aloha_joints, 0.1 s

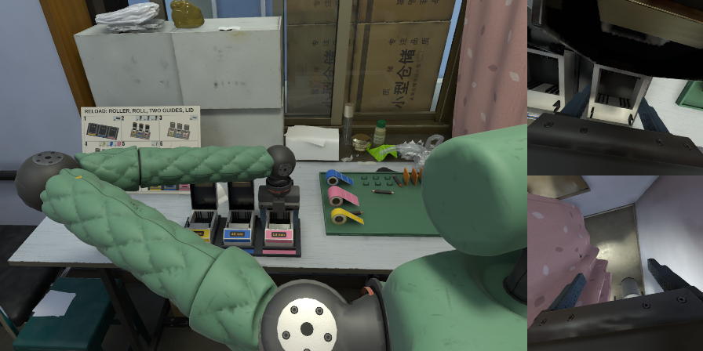R joints -29 128 28 94 122 -82 20, 755 -519 277, 0 0 -100, 0 -100 0, 110. L joints 117 65 -121 134 93 -78 65, 554 294 42, 0 0 -100, 0 -100 0, 78. Torso joints 456. Base. Camera -219 263 726, 83 8 -56, 6 -100 -4
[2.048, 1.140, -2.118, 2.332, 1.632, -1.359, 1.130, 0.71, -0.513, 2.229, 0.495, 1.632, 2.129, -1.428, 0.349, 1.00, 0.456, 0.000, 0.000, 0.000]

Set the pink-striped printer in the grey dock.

[2.046, 1.141, -2.119, 2.333, 1.630, -1.357, 1.132, 0.89, -0.514, 2.229, 0.495, 1.632, 2.129, -1.428, 0.349, 1.00, 0.456, 0.000, 0.000, 0.000]
